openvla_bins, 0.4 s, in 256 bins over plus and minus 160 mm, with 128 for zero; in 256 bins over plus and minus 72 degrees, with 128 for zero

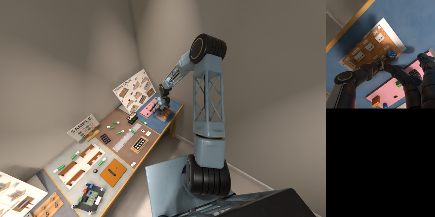R -6 9 1126, -9 64 76, -97 11 -20, 9, tips 0 -17 175, 30 95 177, 0 15 177, -30 98 175. Base. Camera 924, 0 -64 -77

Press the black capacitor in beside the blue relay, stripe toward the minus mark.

128 132 132 128 128 128 0 128 128 128 128 128 128 128 128 128 128 128 128 128 128 128
